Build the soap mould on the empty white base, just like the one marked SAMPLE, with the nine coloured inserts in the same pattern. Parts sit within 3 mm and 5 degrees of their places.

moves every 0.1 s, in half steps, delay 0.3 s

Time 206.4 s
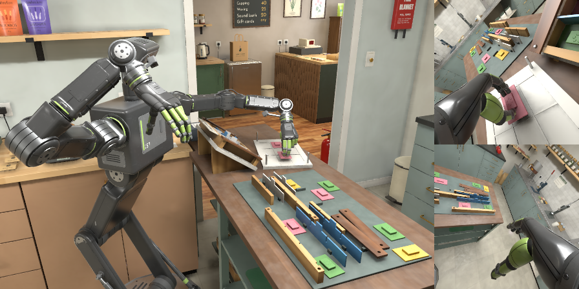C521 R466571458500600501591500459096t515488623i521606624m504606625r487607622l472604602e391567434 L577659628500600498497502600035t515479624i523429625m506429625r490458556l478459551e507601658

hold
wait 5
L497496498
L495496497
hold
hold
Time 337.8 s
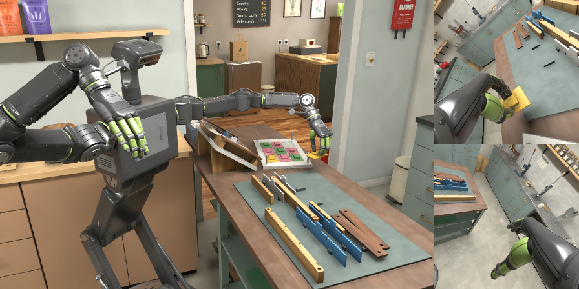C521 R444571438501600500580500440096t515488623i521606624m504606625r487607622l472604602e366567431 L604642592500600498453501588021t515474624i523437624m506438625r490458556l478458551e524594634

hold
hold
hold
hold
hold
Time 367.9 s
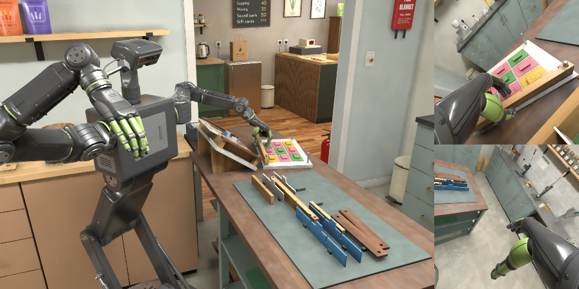C521 R445571438501600501580500440096t515488623i521606624m504606625r487607622l472604602e366567431 L551652646499600495400499497033t515478625i524430625m506429625r490460566l478461559e456590669

L515484395500494500500
L513492393500494500500
L511496392500492500500
L511498392500492500500
L511498392500494500500
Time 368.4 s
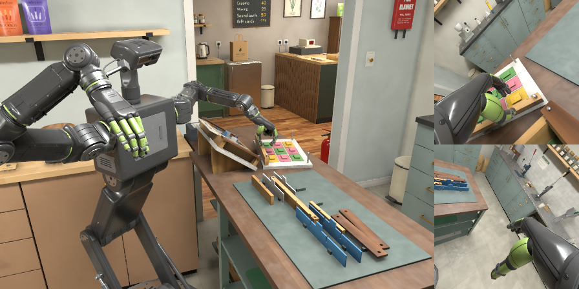C521 R445571438501600501580500440096t515488623i521606624m504606625r487607622l472604602e366567431 L554645620499600497400499491033t515478625i524430625m506429625r490460566l478461559e473590667

L511498392500494500500
L510498391500492500500
L511498392500492500500
L510500394500494500500
L510500394501494498500
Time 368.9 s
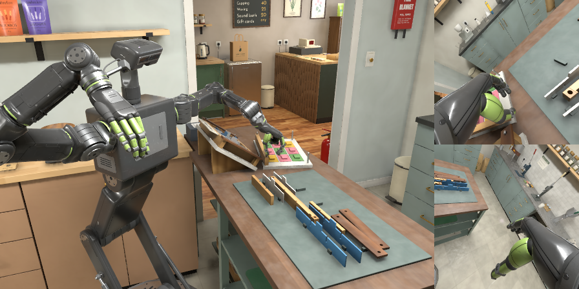C521 R445571438501600501580500440096t515488623i521606624m504606625r487607622l472604602e366567431 L558645590499600497401499485033t515478625i524430625m506429625r490460566l478461559e502592655

L509498393501494498500
L509498393500494500500e573504397
L509500396500494500500e562498392
L509502396500492500500
L509506396500492500500
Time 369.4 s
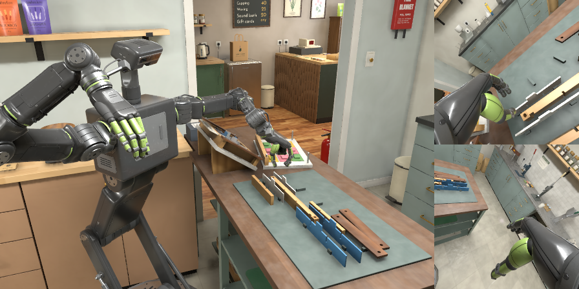C521 R445571437501600501580500440096t515488623i521606624m504606625r487607622l472604602e366567431 L561645561500600498402499478033t515478625i524430625m506429625r490460566l478461559e526595630

L509512400500494500500
L508520409500496500500
L505524431500496500500
L503524463
L501518488
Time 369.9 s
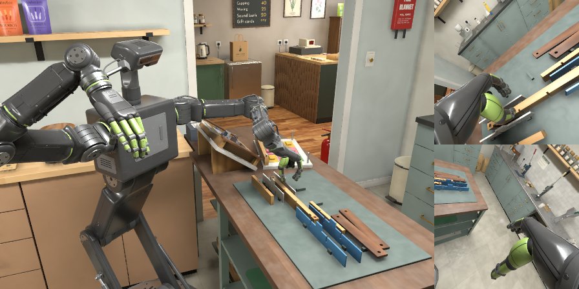C521 R445571437501600501580500440096t515488623i521606624m504606625r487607622l472604602e367567431 L564648532499600499404499472033t515478625i524430625m506429625r490460566l478461559e537597601

L498508499
L499500502
hold
hold
hold
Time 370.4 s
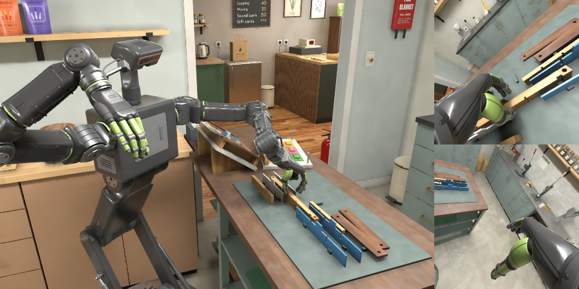C521 R445571437501600501580500440096t515488623i521606624m504606625r487607622l472604602e366567431 L565652525499600499405499470033t515478625i524430625m506429625r490460566l478461559e537599595

hold
hold
hold
hold
L499498504
L498498506
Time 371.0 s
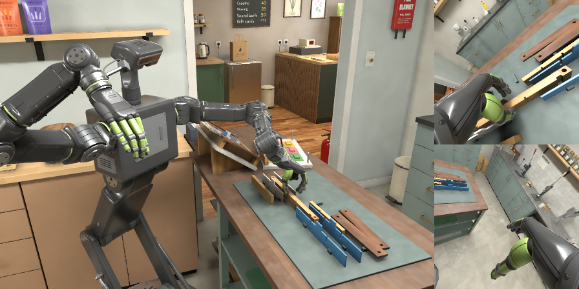C521 R445571437501600501580500440096t515488623i521606624m504606625r487607622l472604602e366567431 L565652525499600499405499470033t515478625i524430625m506429625r490460566l478461559e537599595

hold
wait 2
L499504504
L499514504501500498500
L498524503
L498530503
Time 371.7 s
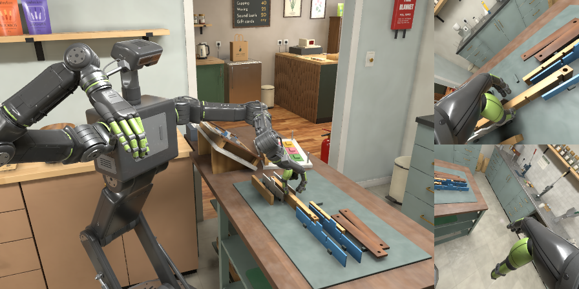C521 R445571437501600501580500440096t515488623i521606624m504606625r487607622l472604602e366567431 L565653525499600499405499470033t515478625i524430625m506429625r490460566l478461559e537599595

L498526503e499506497
L499516502
L499506502
L499502502
hold
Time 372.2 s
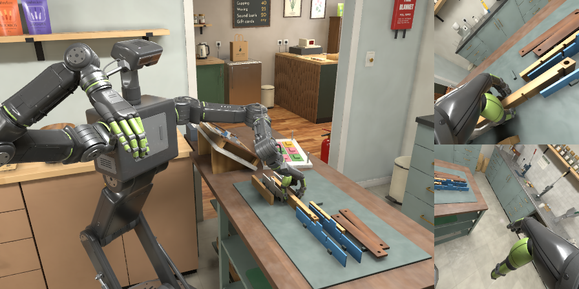C521 R445571437501600501580500440096t515488623i521606624m504606625r487607622l472604602e366567431 L565660526500600499405499470033t515478625i524430625m506429625r490460566l478461559e537601595

hold
Lt500494500i500504500m500505500
hold
Lt500494500i500504500m500505500
Lt500495500i500504500m500505500
Lt500495500i500504500m500505500
Lt500495500i500504500m500505500
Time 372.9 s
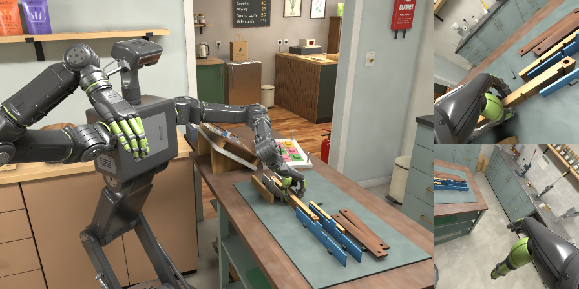C521 R445571437501600501580500440096t515488623i521606624m504606625r487607622l472604602e366567431 L565660526500600499405499470024t515473625i524433625m506434625r490460566l478461559e537602595

Lt500500499i500504500m500505500
Li500504500m500500499
Lt500496499i499500500m500502499
Lt501484496i499503498m500505497r500500499l501500499
Lt502474492i498508497m499511496r500500497l501500497
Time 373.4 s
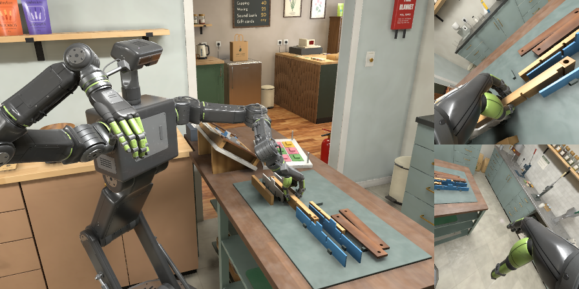C521 R445571437501600501580500440096t515488623i521606624m504606625r487607622l472604602e366567431 L565660526500600499405500470016t515470625i524439625m506439626r490460566l478461559e537602595

Lt503470488i498513495m499515493
L499494502r500500497l501500497
L501486503t503473489r500500497
L501474503l500500498
L498462503r500500497l500500498
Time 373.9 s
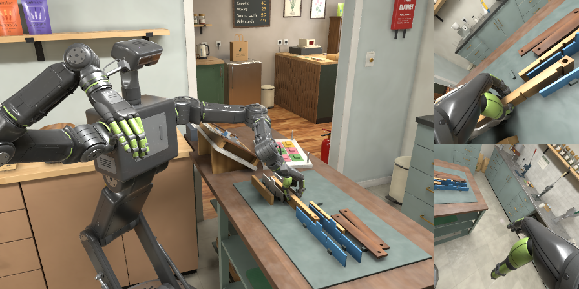C521 R445571437501600501580500440096t515488623i521606624m504606625r487607622l472604602e366567431 L565660526500600499405499470012t515466624i523439625m507439625r490460563l479461557e537602595

L496460502
L499468502r500499497l500499498
L499480502
hold
L499496502r500499499l500499498
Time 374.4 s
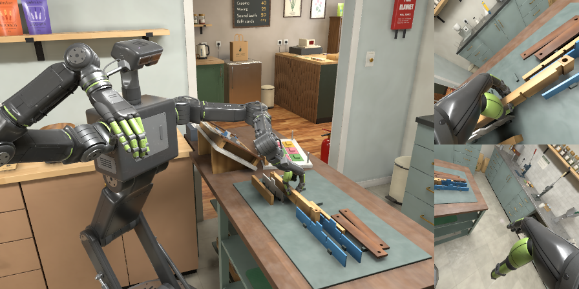C521 R445571437501600501580500440096t515488623i521606624m504606625r487607622l472604602e366567431 L565653526500600499405500470012t515466624i523439625m507439625r490460559l479460554e537599596

hold
hold
Lr499499499
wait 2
L499484502
L499468504
L503446517
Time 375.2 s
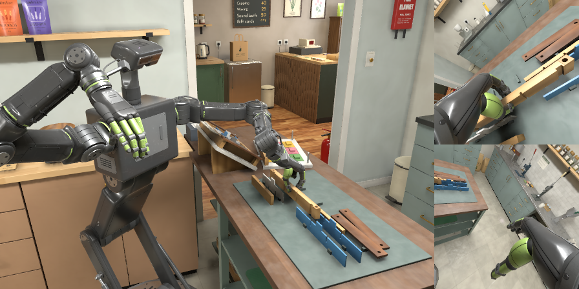C521 R445571437501600501580500440096t515488623i521606624m504606625r487607622l472604602e366567431 L565651526500600499405500470012t515466624i523439625m507439625r490458556l478459551e537598596

L508432532e500466529
L515436560500504500500
L521450584500506500500
L526468599500506500500
L528482603500506500500m498516492r500499499
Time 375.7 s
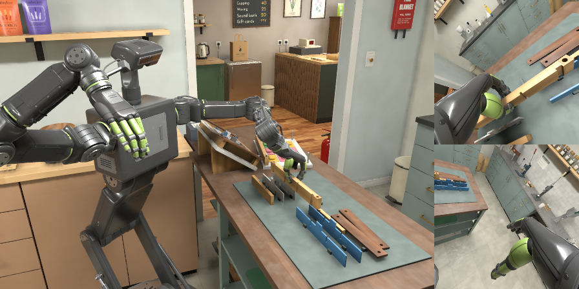C521 R445572437501600501580500440096t515488623i521606624m504606625r487607622l472604602e366567431 L566639530500600499404500471012t515466624i523439625m507439625r490458556l478459551e536592603

L530492604502506501500
L528496603503506499500
L528496603501506498500
L525496603501508498500
L525498603500508500500
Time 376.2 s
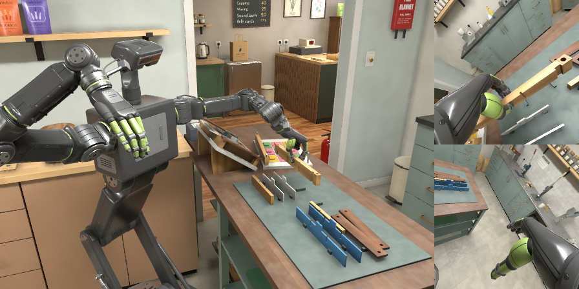C521 R445571438501600501580500440096t515488623i521606624m504606625r487607622l472604602e366567431 L574634557499600500403499477012t516466624i523439625m506440625r490457556l478459551e528592628

L525498603500506500500
L527496604501506498500
L528496603501506498500
L526496601500506500500
L524496602500506500500
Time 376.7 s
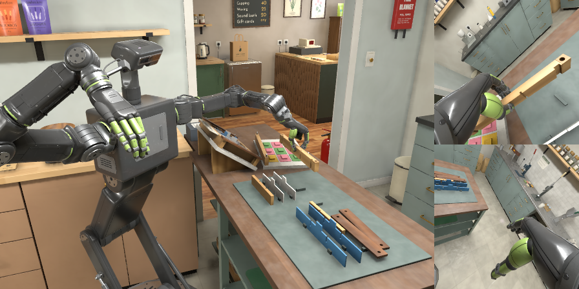C521 R445571438501600501580500440096t515488623i521606624m504606625r487607622l472604602e367567431 L582634586500600500401500483012t516466624i523439625m506440625r490457556l478459551e513592647

L525496603501506498500
Re500500500 L525496603501506498500t501473489e466506523
L526496601501506498500
L526496601501506498500
L524500602501506498500
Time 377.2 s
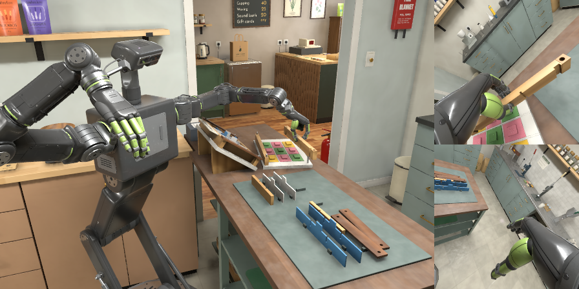C521 R445571438501600501580500440096t515488623i521606624m504606625r487607622l472604602e367567431 L590634614501600501401501489012t516466624i523439625m506440625r490457556l478459551e501592656

L524504598501508498500
L524514588
L518522574500504500500
L509524544500504500500
L503522517
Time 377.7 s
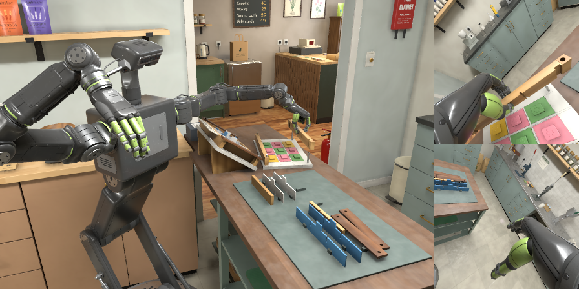C521 R445571438501600501580500440096t515488623i521606624m504606625r487607622l472604602e367567431 L597635642501600500400501496012t515466624i523439625m506440625r490457556l478459551e499593658

L499512502
hold
L497496498501500498500
hold
hold
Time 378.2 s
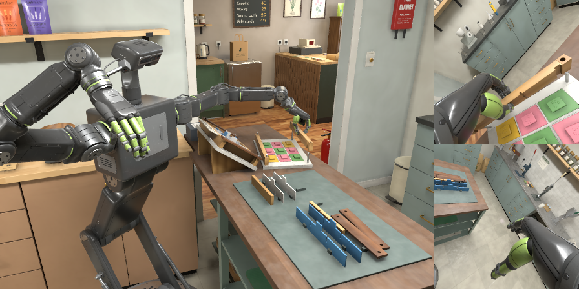C521 R445571438501600501580500440096t515488623i521606624m504606625r487607622l472604602e366567431 L600641650501600500400501498012t515466624i523439625m506440625r490457556l478459551e499593657

hold
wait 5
L498494496
hold
hold
Lt500473489i499512496
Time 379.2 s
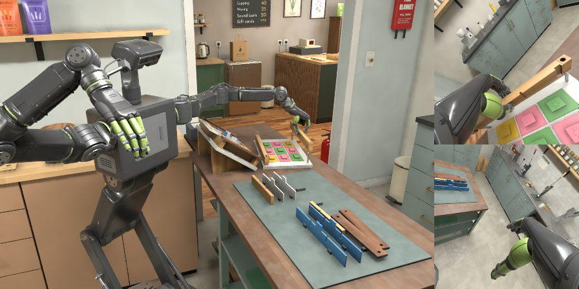C521 R445571438501600501580500440096t515488623i521606624m504606625r487607622l472604602e367567431 L600641650502600501400502497012t515466624i523439625m506440625r490457556l478459551e499593657

hold
hold
hold
hold
hold
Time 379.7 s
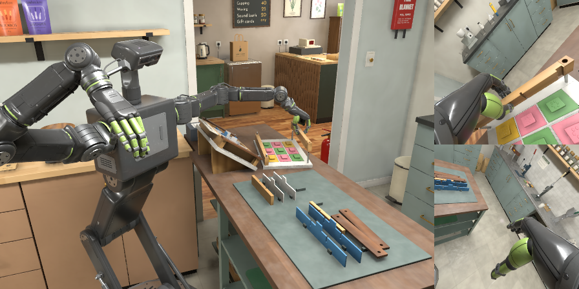C521 R445571438501600501580500440096t515488623i521606624m504606625r487607622l472604602e367567431 L600641650502600501400502498012t514467624i524439625m506440625r490457556l478459551e499593657

L496498499
L496502499
L496506499497500501500
L498506499
L498506499
L498506499
L497506498
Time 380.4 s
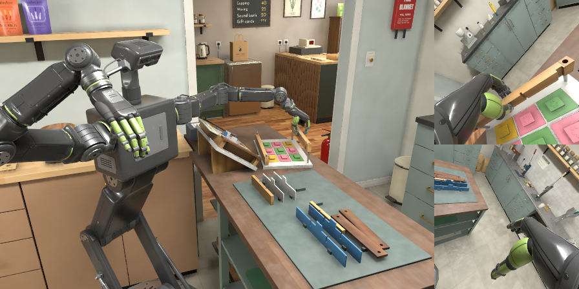C521 R445571438501600501580500440096t515488623i521606624m504606625r487607622l472604602e367567431 L600643650502600499400501498012t514467624i524439625m506440625r490457556l478459551e499593657

L497504498
L497504501
L497504501
hold
hold
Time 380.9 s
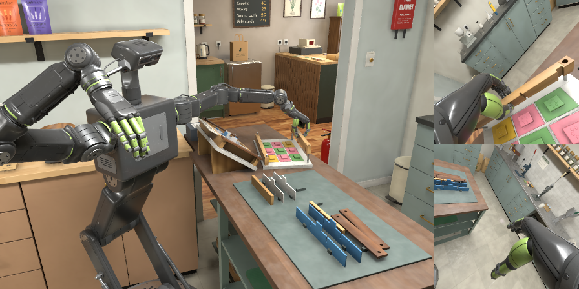C521 R445571438501600501580500440096t515488623i521606624m504606625r487607622l472604602e367567431 L600645650501600499400501497012t514467624i524439625m506440625r490457556l478459551e499593657

Lt502474489m500516491
hold
L498496499
hold
hold
L498506499
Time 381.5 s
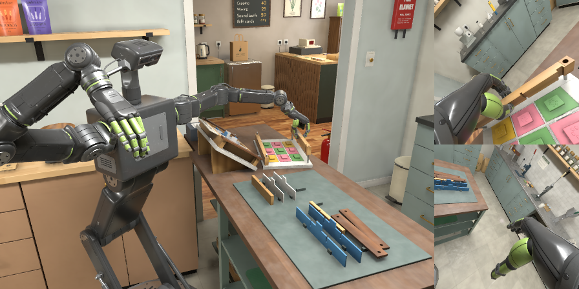C521 R445571438501600501580500440096t515488623i521606624m504606625r487607622l472604602e367567431 L600646650501600499400501497012t515467624i524440625m508440625r490457556l478459551e499593657

L498518499
L498528499499502502500
L500530500
L498528499
L498522499500500500500
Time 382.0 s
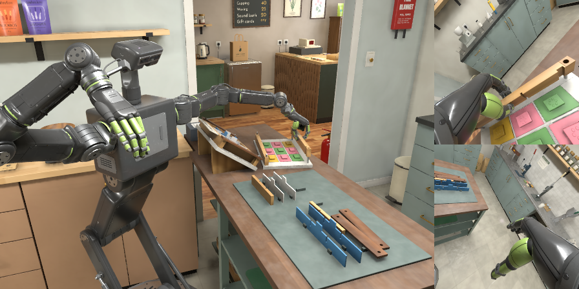C521 R445571438501600501580500440096t515488623i521606624m504606625r487607622l472604602e367567431 L600650650501600499400501498012t515467624i524440625m508440625r490457556l478459551e500593657

L498516499
L498512499
hold
hold
hold
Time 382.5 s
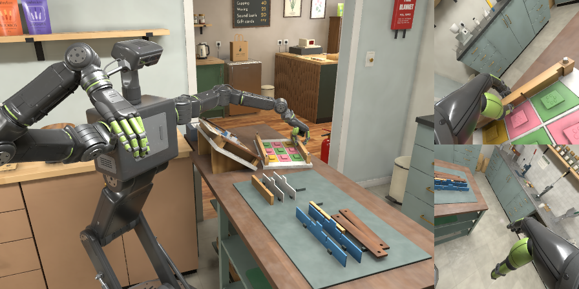C521 R445571438501600501580500440096t515488623i521606624m504606625r487607622l472604602e367567431 L600657650500600499400500498012t515467624i524440625m508440624r490457556l478459551e502593656

L498496499
L498498499497500501500
L498500499494500501500t502473489
L498504499
L498496499500500500500
hold
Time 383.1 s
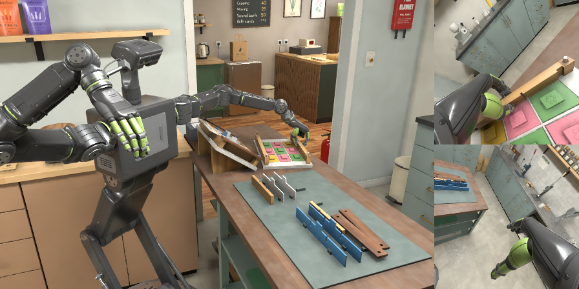C521 R445571438501600501580500440096t515488623i521606624m504606625r487607622l472604602e367567431 L600658650500600496400500498012t515467624i524440625m508440624r490457556l478459551e502593656

hold
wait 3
L498498499t502475490i498510496m498514493
Lt501488497i499504499m499507498
Lt500501500i500499500m500499500
Lt500503500i500497500m500498500
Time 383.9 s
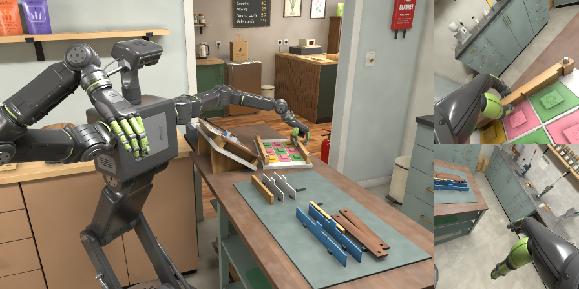C521 R445571438501600501580500440096t515488623i521606624m504606625r487607622l472604602e367567431 L600658650500600496400500498013t515468625i524440625m508440625r490457556l478459551e502593656

Lt500504500i500496500m500496500
Lt500509499i500490500m500490500r500501502l500501502
Li500493500m499491500r500502506l500502505
Lt500504500m499495500r500501504l500501504
Lr500502504l501502503
L498488499r500501505l501501504
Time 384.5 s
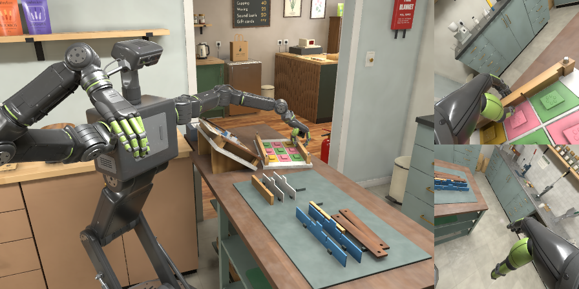C521 R445571438501600501580500440096t515488623i521606624m504606625r487607622l472604602e367567431 L600658650500600496400500498031t515477624i524430625m507431625r490459558l478460553e502593655

L497476501
L497460501l500499503
L498446499r500500502
L497446498r500500501
L497460498
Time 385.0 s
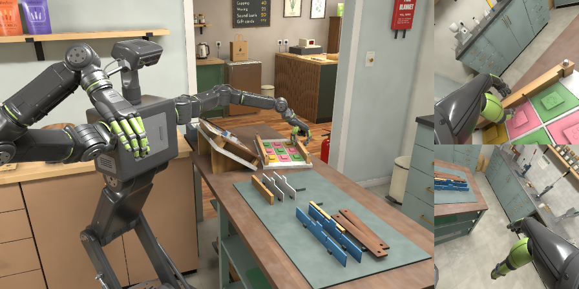C521 R445571438501600501580500440096t515488623i521606624m504606625r487607622l472604602e367567431 L600653650500600496400500498032t515477625i524430625m507430625r490460565l479461559e501593656

L498476499
hold
hold
hold
hold
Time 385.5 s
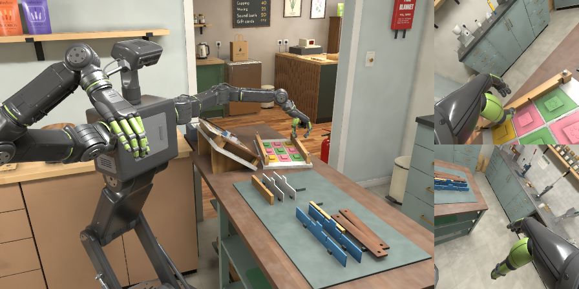C521 R445571438501600501580500440096t515488623i521606624m504606625r487607622l472604602e367567431 L600645650500600496400500498032t515477625i524430625m507430625r490460566l478461559e500592657

B502499498
B509495486
B521487468
B532480452
B537477445
B537477445
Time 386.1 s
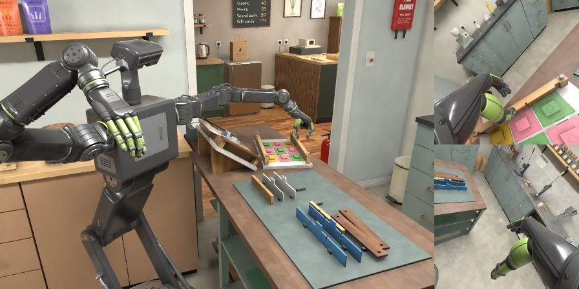C521 R441570434501600500577499436096t515488623i521606624m504606625r487607622l472604602e363567429 L605645639500600495400500502032t515477625i524430625m507430625r490460566l478461559e507592648

B531481454
B520488470
hold
hold
hold
